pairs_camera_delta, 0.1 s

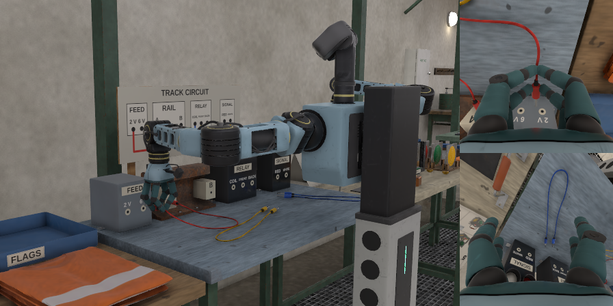R 424 -49 2052, 0 99 15, -12 15 -98, 112, tips 19 -66 131, 19 66 131, -19 66 131, -19 -66 131. L -203 158 1504, 0 99 16, -65 12 -75, 0, tips 18 6 127, 19 -4 127, -19 -12 129, -19 11 129. Base. Camera 467, 0 -99 -14

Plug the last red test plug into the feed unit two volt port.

R: position x=+0 y=+0 z=+0 thumb thumb_x=+0 thumb_y=+0 thumb_z=+0 index index_x=+0 index_y=+0 index_z=+0 middle middle_x=+0 middle_y=+0 middle_z=+0 ring ring_x=+0 ring_y=+0 ring_z=+0 | L: position x=-35 y=+21 z=+4 rotation rx=-0.5 ry=+0.9 rz=+1.1 grip=+1 thumb thumb_x=+0 thumb_y=-21 thumb_z=-13 index index_x=+0 index_y=+32 index_z=-26 middle middle_x=+0 middle_y=+40 middle_z=-31 ring ring_x=+0 ring_y=-40 ring_z=-30 | base forward=+0 left=+0 turn_left=+0.0
